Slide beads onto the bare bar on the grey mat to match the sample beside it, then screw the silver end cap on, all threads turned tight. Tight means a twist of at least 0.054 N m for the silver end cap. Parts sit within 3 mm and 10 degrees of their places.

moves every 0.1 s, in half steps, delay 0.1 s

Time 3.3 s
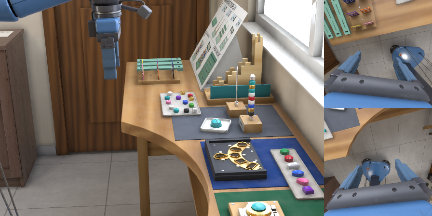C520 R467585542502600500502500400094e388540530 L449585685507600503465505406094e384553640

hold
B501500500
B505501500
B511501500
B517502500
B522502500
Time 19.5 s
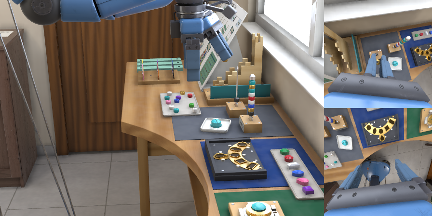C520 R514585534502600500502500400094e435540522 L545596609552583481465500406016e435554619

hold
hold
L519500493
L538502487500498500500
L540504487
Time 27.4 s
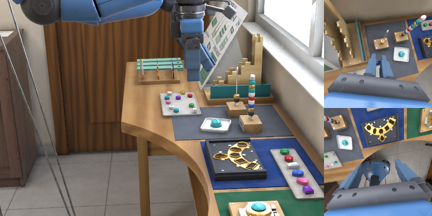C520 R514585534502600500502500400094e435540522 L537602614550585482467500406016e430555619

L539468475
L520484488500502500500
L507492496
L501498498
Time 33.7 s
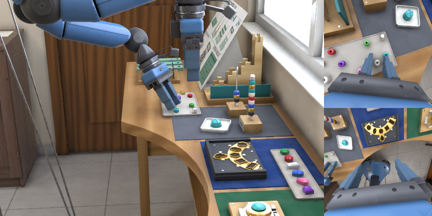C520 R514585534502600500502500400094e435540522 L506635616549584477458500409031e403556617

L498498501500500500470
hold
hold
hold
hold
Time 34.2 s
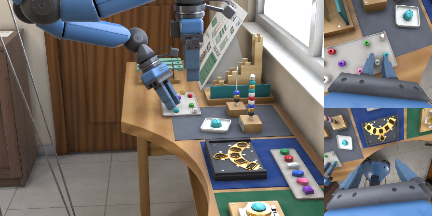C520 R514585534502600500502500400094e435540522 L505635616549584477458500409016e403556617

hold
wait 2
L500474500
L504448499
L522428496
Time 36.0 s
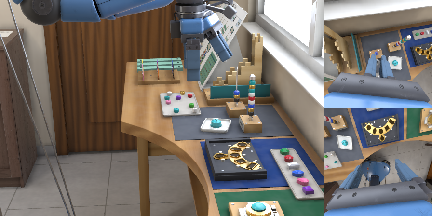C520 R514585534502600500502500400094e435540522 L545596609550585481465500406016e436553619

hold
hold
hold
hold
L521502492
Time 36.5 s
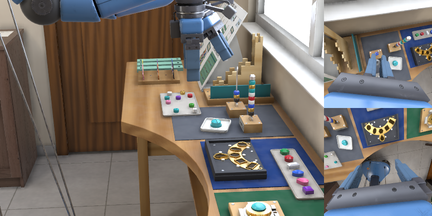C520 R514585534502600500502500400094e435540522 L545596609550585481465500406016e436553619

L539502485
L539504485
L530506487
L517508493
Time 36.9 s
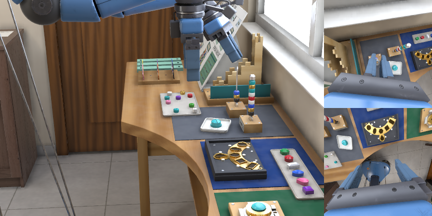C520 R514585534502600500502500400094e435540522 L553597606550585482465500406016e443551618

L505512496
L502514499
L500518500
L500530500
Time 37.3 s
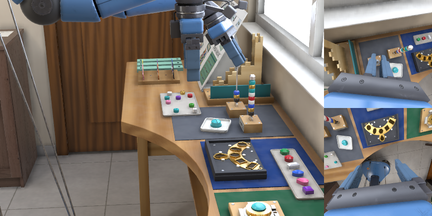C520 R514585534502600500502500400094e435540522 L554601606550584481465500406016e444550618

L498546501
L500558500
L500564500
L498554501
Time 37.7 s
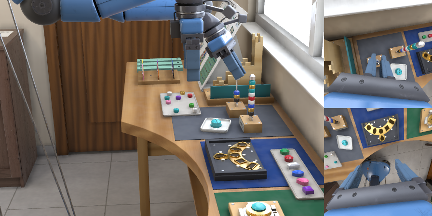C520 R514585534502600500502500400094e435540522 L554613606550585481465500406016e446550618

L498536501500500500515
L498518501
hold
hold
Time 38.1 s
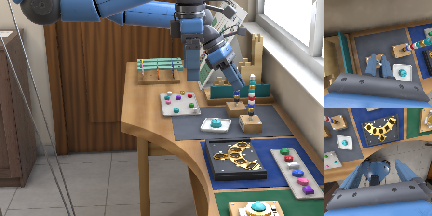C520 R514585534502600500502500400094e435540522 L554618606550585481465500406016e447549618

hold
hold
hold
hold
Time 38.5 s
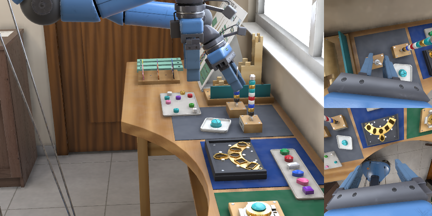C520 R514585534502600500502500400094e435540522 L554618606550585481465500406031e447549618

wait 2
L479494508
L455488519
L435490535
L425496552499500498500
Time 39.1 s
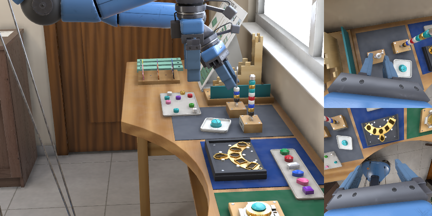C520 R514585534502600500502500400094e435540522 L545616610550585481465500406031e437553619

L432508569
L443518578499500498500
L449524583499500498500
L449528585
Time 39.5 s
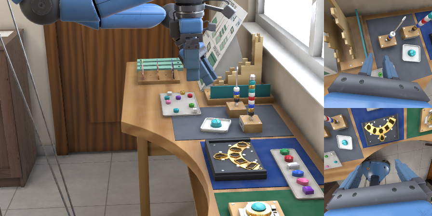C520 R514585534502600500502500400094e435540522 L532620627551584481465500406031e425556621

L449526583499498498500
L451524576
L465524552
L481522528
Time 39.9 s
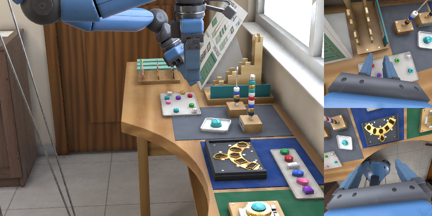C520 R514585534502600500502500400094e435540522 L522625642552583481466500406031e420556622

L493516512500500500500
L499508502
L502502499
hold
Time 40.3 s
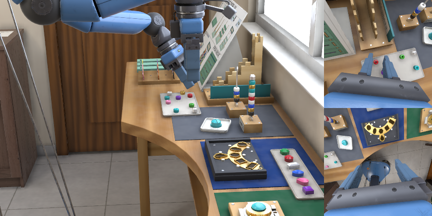C520 R514585534502600500502500400094e435540522 L521628644552583480466500406031e421556623

L500500500
hold
hold
hold
L501516502
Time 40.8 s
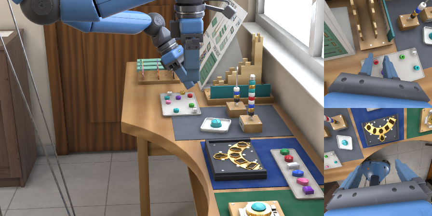C520 R514585534502600500502500400094e435540522 L521628644552583481466500406031e421556623

L501532502
L501534502
L498526501
L498514501
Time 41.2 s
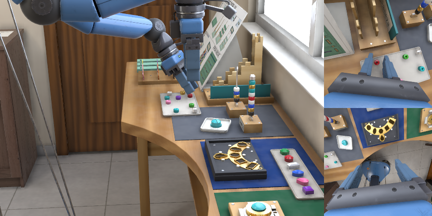C520 R514585534502600500502500400094e435540522 L521634644552583481466500406031e423556624

hold
L500500500
L500500500502500499470
hold
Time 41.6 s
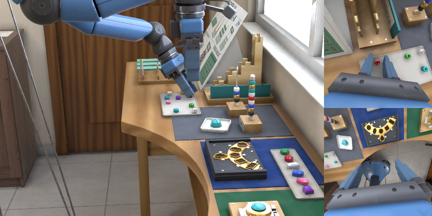C520 R514585534502600500502500400094e435540522 L521635644553583481466500406031e423556624

hold
hold
hold
hold
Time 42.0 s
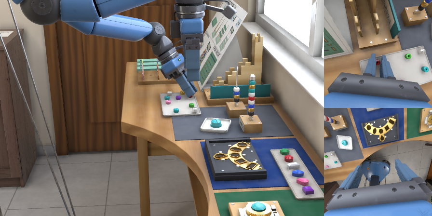C520 R514585534502600500502500400094e435540522 L521635644553583481466501406017e423556624

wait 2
L500478500
L501454498
L508434485
L517426472
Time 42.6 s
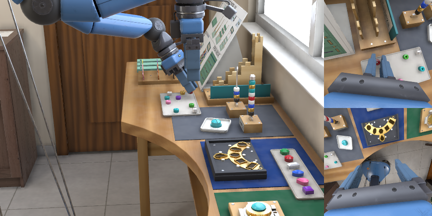C520 R514585534502600500502500400094e435540522 L521628644553583481466501406016e420556623

L531430456
L541442439498502501500
L545446433
L545448433
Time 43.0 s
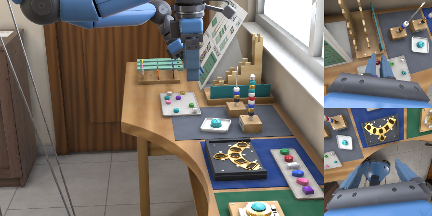C520 R514585534502600500502500400094e435540522 L529614633552583481465500406016e422556621

L545450433
L545448433
L544448436
L541454439
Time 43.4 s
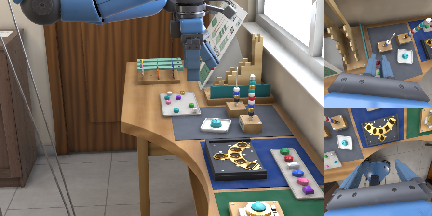C520 R514585534502600500502500400094e435540522 L539603618552583481465500406016e430555620

L529468454
L518480474
L509488489
L503494495
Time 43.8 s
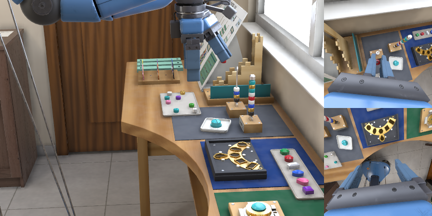C520 R514585534502600500502500400094e435540522 L545596609552583481465500406016e434554619

L499498498
hold
hold
hold
hold
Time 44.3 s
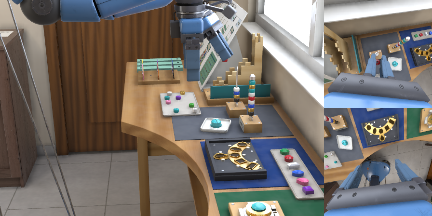C520 R514585534502600500502500400094e435540522 L545596609552583480465500406016e434554619

L519500493
L537502485
L541504484
L532506489
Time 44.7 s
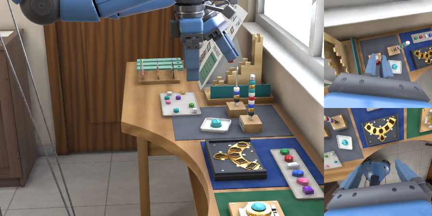C520 R514585534502600500502500400094e435540522 L551597607552583480465500406016e441552618

L519508493
L508510498
L500512500
L498514501
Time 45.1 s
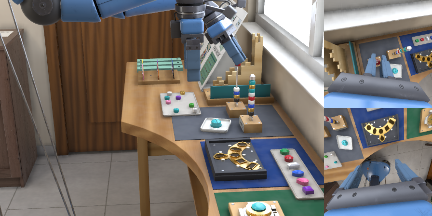C520 R514585534502600500502500400094e435540522 L554599606552583480465500406016e443551618

L498526501
L500538500
L500550500
L500556500
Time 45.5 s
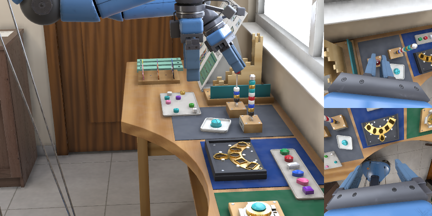C520 R514585534502600500502500400094e435540522 L554607606552583480465500406016e443551618

L500548500
L500532500500498500514
L498516501
hold
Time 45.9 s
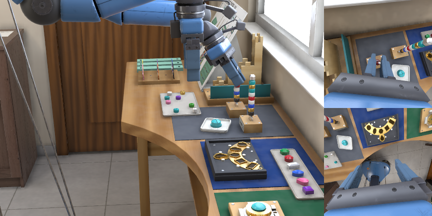C520 R514585534502600500502500400094e435540522 L554615606552583481466500406016e445550618

hold
hold
hold
hold
hold
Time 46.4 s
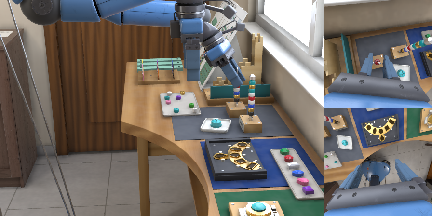C520 R514585534502600500502500400094e435540522 L554615606552583481466500406030e445550618

L477494508
L451488518
L431490534
L421496551
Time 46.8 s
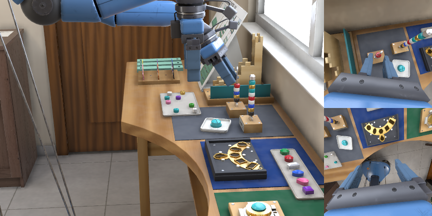C520 R514585534502600500502500400094e435540522 L545614610552583481466500406030e435554619

L421508566
L428520575501500502500
L431524578
L433524579
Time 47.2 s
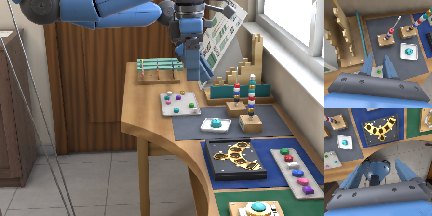C520 R514585534502600500502500400094e435540522 L528617626552583481466500406030e420556620

L433526577501500502500
L433524577
L431524578502500501500
L435524572
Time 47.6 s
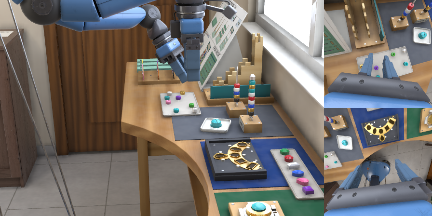C520 R514585534502600501502500400094e435540522 L513622643551584481466500406030e413557619

L455524552501500502500
L473524529
L489518513
L499510502
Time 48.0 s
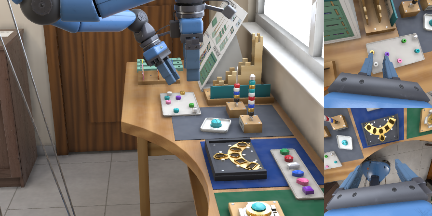C520 R514585534502600500502500400094e435540522 L506627651551584481465500406030e412557619

L502502499
hold
L498500501
hold
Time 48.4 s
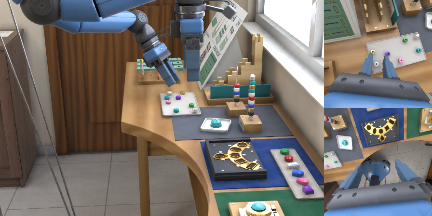C520 R514585534502600500502500400094e435540522 L506627651551584481465500406030e412557619

hold
hold
L494518500
L490534501
L492534502
